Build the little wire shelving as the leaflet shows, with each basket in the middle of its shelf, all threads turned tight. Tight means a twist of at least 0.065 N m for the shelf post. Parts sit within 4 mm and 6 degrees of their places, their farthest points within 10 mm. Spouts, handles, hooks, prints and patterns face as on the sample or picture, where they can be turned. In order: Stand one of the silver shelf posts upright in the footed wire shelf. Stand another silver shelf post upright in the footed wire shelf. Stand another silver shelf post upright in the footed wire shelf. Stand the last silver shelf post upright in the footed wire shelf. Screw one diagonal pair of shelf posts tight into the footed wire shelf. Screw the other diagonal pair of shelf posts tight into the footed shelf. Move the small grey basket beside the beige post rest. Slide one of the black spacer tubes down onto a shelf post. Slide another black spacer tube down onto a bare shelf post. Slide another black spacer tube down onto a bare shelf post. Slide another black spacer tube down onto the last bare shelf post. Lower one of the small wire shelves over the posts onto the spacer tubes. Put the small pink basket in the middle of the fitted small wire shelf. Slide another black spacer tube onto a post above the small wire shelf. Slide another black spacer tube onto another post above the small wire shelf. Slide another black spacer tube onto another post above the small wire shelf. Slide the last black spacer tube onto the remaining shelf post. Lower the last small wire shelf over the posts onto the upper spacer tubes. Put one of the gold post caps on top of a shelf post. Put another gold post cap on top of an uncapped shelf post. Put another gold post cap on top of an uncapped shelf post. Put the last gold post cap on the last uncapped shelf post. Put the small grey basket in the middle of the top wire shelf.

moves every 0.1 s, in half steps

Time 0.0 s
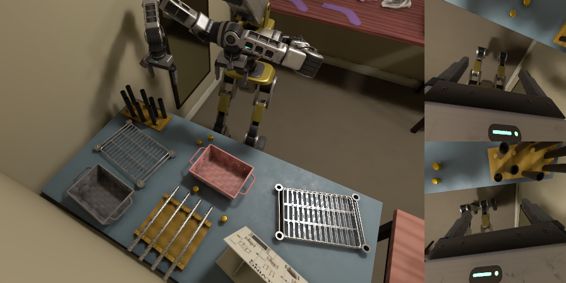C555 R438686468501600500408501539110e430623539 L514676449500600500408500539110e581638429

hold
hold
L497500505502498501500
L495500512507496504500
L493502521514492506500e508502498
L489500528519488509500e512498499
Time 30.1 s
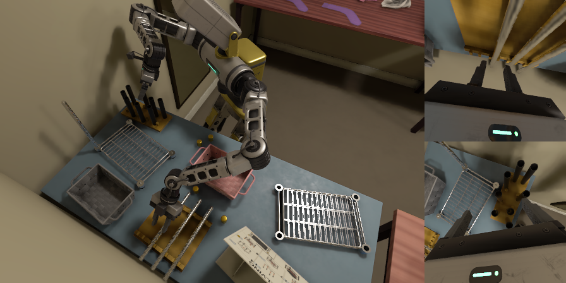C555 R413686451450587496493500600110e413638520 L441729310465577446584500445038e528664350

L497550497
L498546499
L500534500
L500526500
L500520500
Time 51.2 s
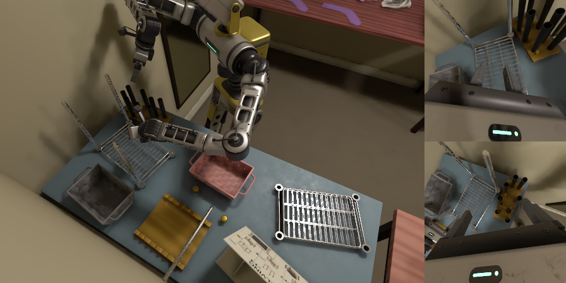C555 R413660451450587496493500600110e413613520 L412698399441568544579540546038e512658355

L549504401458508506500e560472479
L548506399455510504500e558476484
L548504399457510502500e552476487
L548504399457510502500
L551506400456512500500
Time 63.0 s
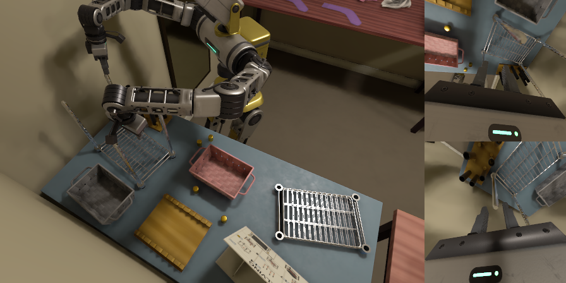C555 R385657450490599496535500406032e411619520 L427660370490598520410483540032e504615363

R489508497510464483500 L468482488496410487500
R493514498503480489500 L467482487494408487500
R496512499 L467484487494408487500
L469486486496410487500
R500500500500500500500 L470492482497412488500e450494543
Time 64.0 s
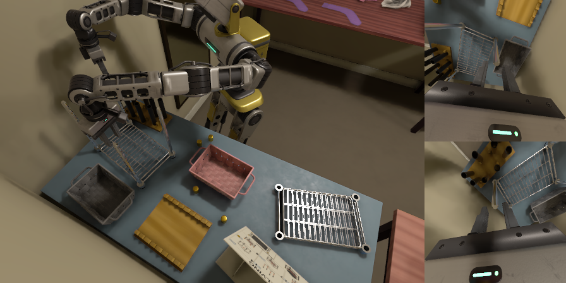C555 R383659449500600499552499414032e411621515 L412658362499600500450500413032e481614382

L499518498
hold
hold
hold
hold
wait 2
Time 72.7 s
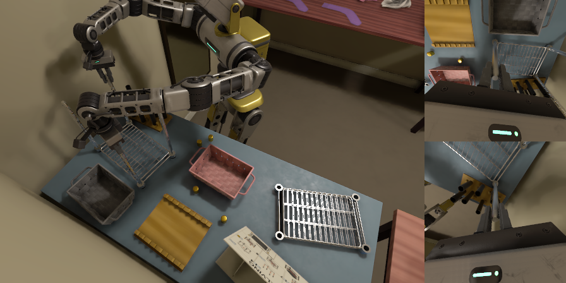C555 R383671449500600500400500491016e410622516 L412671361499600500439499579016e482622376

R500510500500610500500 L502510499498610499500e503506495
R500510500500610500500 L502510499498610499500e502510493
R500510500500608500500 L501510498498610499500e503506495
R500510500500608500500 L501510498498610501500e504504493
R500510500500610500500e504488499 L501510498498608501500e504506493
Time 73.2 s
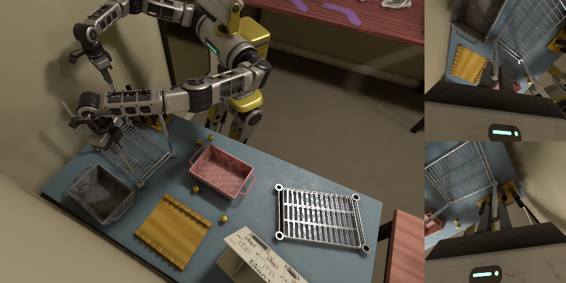C555 R383671449500600500442500581016e411620516 L412671361500600500539500592016e482623376

R502510499500610500500e504488501 L501510498498608501500e504506493
R502510499500610500500e504490501 L501510498498610501500e504506491
R502510499500608500500e504492499 L501510498498610501500e504504491
R502510499500608500500e504492499 L501510498500610500500e503506495
R502510499500610500500e504490499 L501510498500610500500e503506495
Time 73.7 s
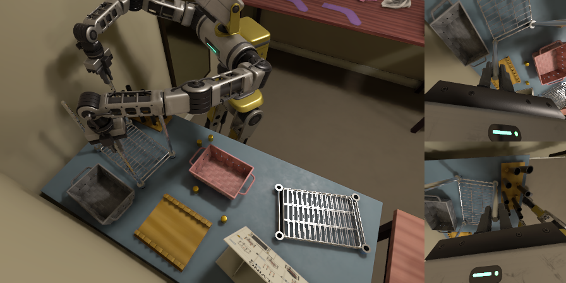C555 R383671449500600500542500591016e412616515 L412671361500600500599500513016e482624375

R502510499500610500500e504490499 L501510498498610501500e504506491
R502510499500608500500e504490499 L501510498498608501500e504504491
R502510499500606500500e505490496 L499510496500606500500e503506495
R502510499500572500500e503492497 L499510496500572500500
R502510499500528500500 L499510498498528501500
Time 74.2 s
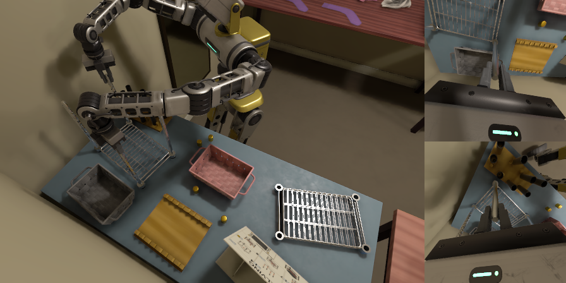C555 R383671450500600500595500531016e414613515 L412671361500600500577500436016e482625375

hold
hold
R499500498500500500500 L499502498500500500500
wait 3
R500500500500500500500 L500500500500500500500
hold
hold
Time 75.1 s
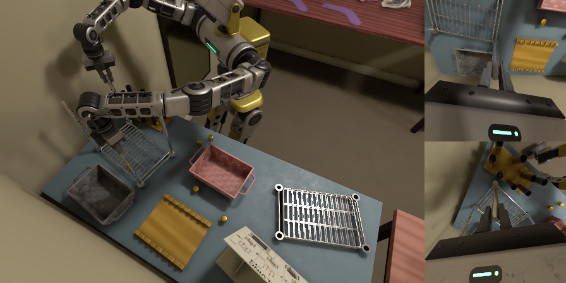C555 R383671449500600500596500528016e414613515 L412671361500600500575500434016e482625375

hold
hold
R502504499500450500511 L499504498500452500511
R502508499500404500500 L499508498500406500500
R502508499500390500500e492516502 L499508498500390500500
R499502498500390500500e496510501 L499502498500390500500
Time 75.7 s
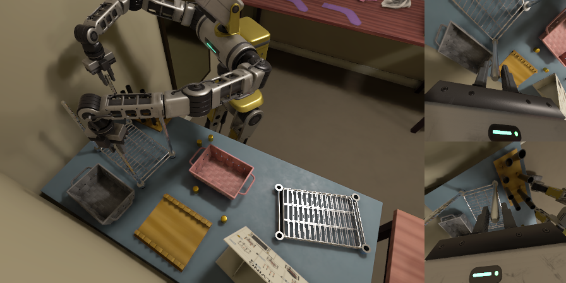C555 R383672449500600500558500582027e413615516 L412672361500600500600500494027e482626375

R500498500500392500500 L500498500498390501500
R500500500500392500500 L501498502500390500500e502490501
R498500501500390500500 L500500500500390500500
R500498500500390500500e496510501 L500500500500392500500
R501500502500390500500 L500500500500392500500
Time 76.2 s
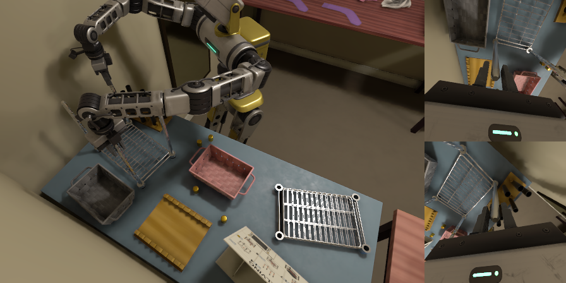C555 R383672449500600500458500591027e411619516 L412672361500600500555500583027e482624375

R500500500500390500500 L500498500500390500500e501494504
R500500500500392500500e498506499 L500498500500390500500
R500498500500392500500 L500500500501390502500
R500498500500390500500 L500500500501390502500
R500500500500390500500e498508499 L500498500500390500500e499492504
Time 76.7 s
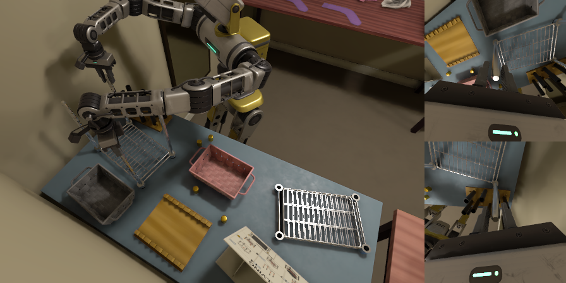C555 R383671449501600500400501509027e410622517 L412671361500600500455500589027e483623375

R500500500500390500500 L500498500500390500500
R500498500501390502500 L500498500500392500500
R500500500501390502500e498506499 L500500500500392500500
R500500500500390500500 L500500500500390500500
R500498500500392500500 L500498500501390502500e501490502
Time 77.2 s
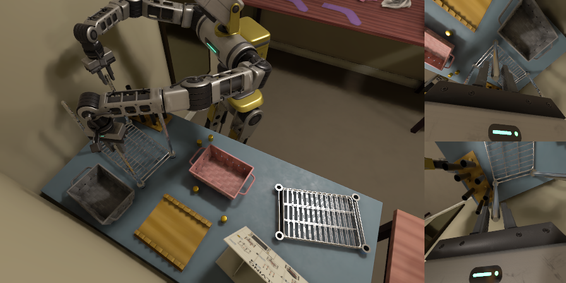C555 R383671449500600500442500418027e409624516 L412671361500600500400500506027e482622376

R500500500500392500500 L500498500501390502500
R500500500500390500500e499502498 L500500500500390500500
R498500501500390500500 L500500500500390500500
R500498500500390500500 L500498500500392500500e502490506
R500498500500398500486 L500498500501400502485
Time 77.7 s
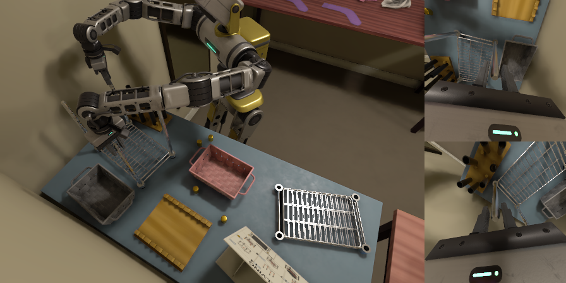C555 R383671449500600500532500405027e409626516 L412671361500600500437500423027e482620377

R500500500500440500500 L500500500500438500500
R500500500500490500500 L500500500500488500500
R500500500500544500500 L500502500500544500500
R500500500500586500496e502492501 L500502500500586500500
R500500500500604500500 L500502500500604500500
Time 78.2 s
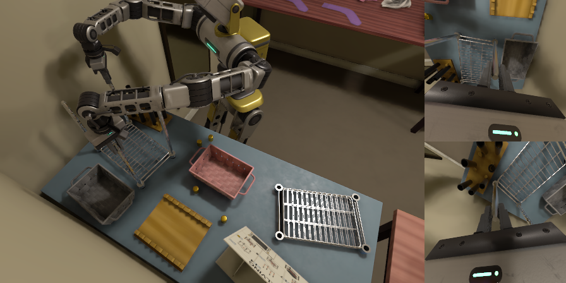C555 R383671449500600500515500401016e409626516 L412671361500600500424499434016e483620377

R500500500500608500500 L500502500500608500500e501502498
R500500500500608500500 L500502500499610498500
R500502500500610500500e502490499 L500502500499610498500
R500504500500610500500 L502504499499610498500
R500506500500610500500 L502506499499610498500
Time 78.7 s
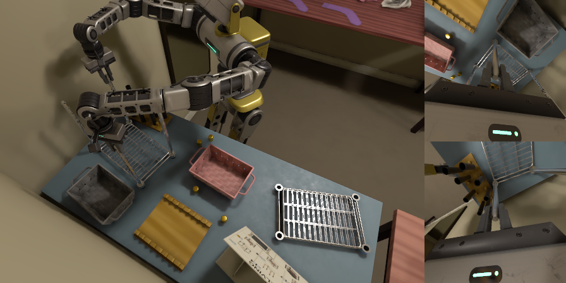C555 R383671449500600500422500437016e409624516 L412671361499600500406499533016e482622376

R500508500500610500500e502492499 L502508499499610498500e501504498
R500510500500608500500e504490501 L502510499498608499500e503502497
R500510500500608500500e502492501 L502512499498608499500e503506495
R500510500502610499500e502494499 L502512499498610499500e503508495
R500510500502610499500e502494499 L502512499498610501500e504506493
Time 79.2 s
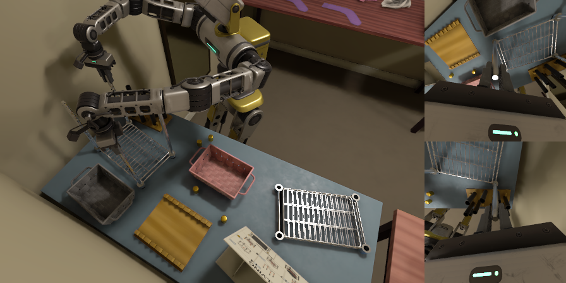C555 R383671449500600500407500536016e410621516 L412671361500600500481500598016e482623376

R501510502500610500500e502494501 L502512499498610501500e504504491
R501510502500610500500e501494502 L502512499498610501500
R500512500502608499500e502496499 L501512498498610501500
R500512500502608499500e504492499 L501512498500610500500
R500512500500610500500e504490499 L501512498500610500500
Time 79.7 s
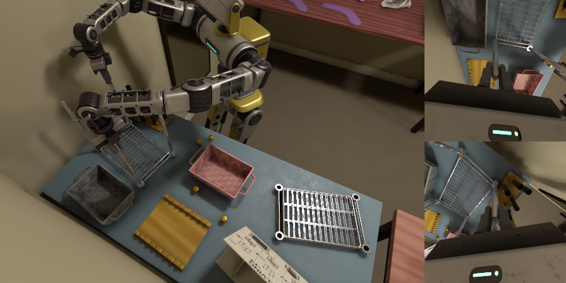C555 R383671449500600500484500599016e411618516 L412671361500600500576500565016e482624376

R502512499500610500500e504492499 L501512498500608500500
R502512499500610500500e504492499 L501512498500608500500
R502512499500608500500e504490499 L501512498500610500500
R502512499500608500500e504490499 L501512498500610500500
R502512499500610500500e504490499 L501512498500610500500
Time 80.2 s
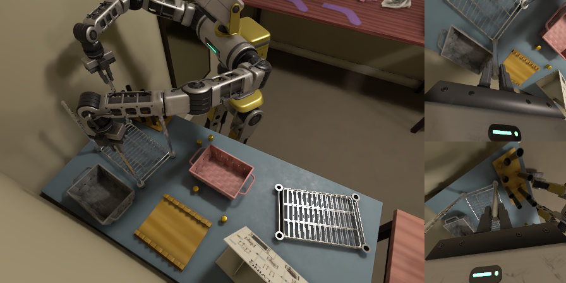C555 R383671449500600500578500563016e413615515 L412671361500600500595500467016e482625375

R502512499500602500500e504490499 L501512498500602500500
R502512499500562500500 L499512498500562500500
L499512498500522500500
R499510498500502500500
hold
hold
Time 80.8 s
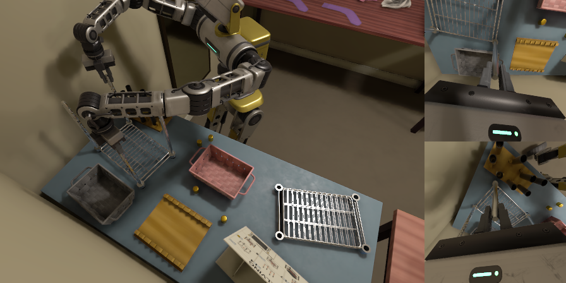C555 R383671449500600500596500529016e414613515 L412671361500600500575500434016e482626375

R498502499500500500500 L498502499500500500500
hold
hold
hold
R502506499500452500511 L499506498500450500511
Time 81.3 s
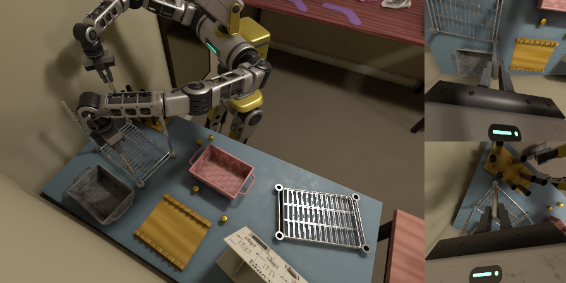C555 R383671449500600500594500533016e414613515 L412671361500600500578500437016e482626375

R502508499500406500500 L501510498500404500500
R500508500500390500500e493514504 L499508498500390500500
R500502500500390500500e497508503 L500500500498390501500
R500498500500390500500 L501498502498390501500e502490501
R500500500499390498500 L500498500501392502500
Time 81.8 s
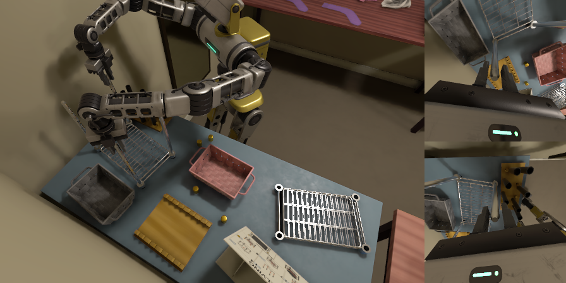C555 R383672449500600500519500598027e412617516 L412672361500600499593500535027e483625375

R500500500500392500500 L498498501501392502500
R500500500500392500500 L500500500502390499500e499494504
R500500500500390500500 L501500502502390499500
R500498500500390500500e498506501 L500498500500390500500
R500500500500390500500 L500500500500390500500
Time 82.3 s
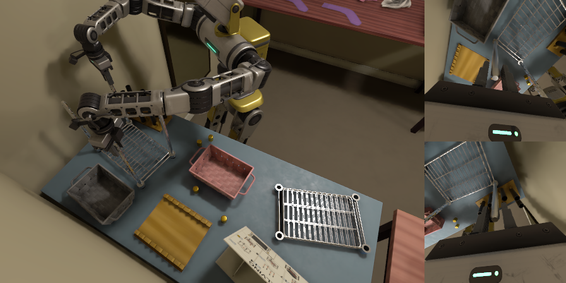C555 R383672449500600500432500574027e411620516 L412672361500600500526500596027e483624375

R500498500500390500500 L500500500500390500500
R500500500500390500500e498508499 L500500500500390500500e501492504
R500500500500390500500 L500498500500390500500
R500498500500392500500 L500498500500392500500
R500500500500392500500e498506499 L500500500500392500500
